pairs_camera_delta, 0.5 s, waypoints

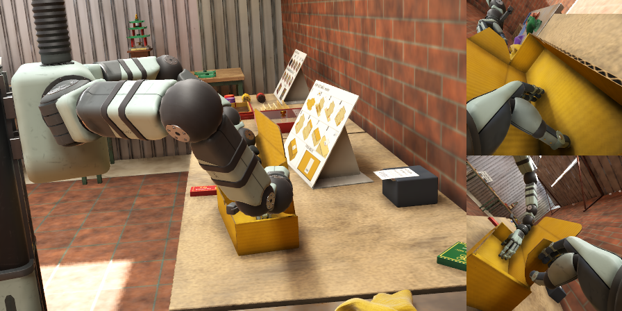R 88 87 1245, 13 55 83, 3 -83 55, 25, tips 13 20 104, 17 57 105, 4 59 105, -11 59 102. L 58 150 1509, 11 97 22, -25 -19 95, 81, tips 13 12 102, 18 -89 104, 3 -89 105, -10 -90 102. Base. Camera 537, -7 -97 -25

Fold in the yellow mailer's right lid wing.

R: position x=-11 y=-13 z=+57 rotation rx=+1.1 ry=+9.7 rz=+2.8 grip=+1 thumb thumb_x=+0 thumb_y=+0 thumb_z=+0 index index_x=+0 index_y=+2 index_z=+0 middle middle_x=-1 middle_y=+1 middle_z=+0 ring ring_x=+0 ring_y=+0 ring_z=+0 | L: position x=-3 y=+16 z=+7 rotation rx=-0.4 ry=-0.4 rz=+0.8 grip=-7 thumb thumb_x=+0 thumb_y=-5 thumb_z=+1 index index_x=+0 index_y=+0 index_z=+0 middle middle_x=-1 middle_y=+2 middle_z=+2 ring ring_x=+0 ring_y=+0 ring_z=+0
